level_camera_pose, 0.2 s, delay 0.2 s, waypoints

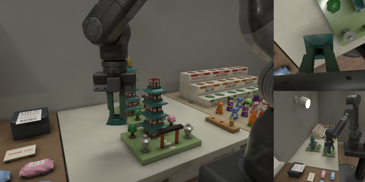R -60 196 470, 0 100 0, 100 0 0, 18. Base. Camera 333, 0 26 96, 100 2 0
R485549367500600500600500500018 B500500500

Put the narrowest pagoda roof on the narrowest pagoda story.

R495529376500600500598500522011 B500501500
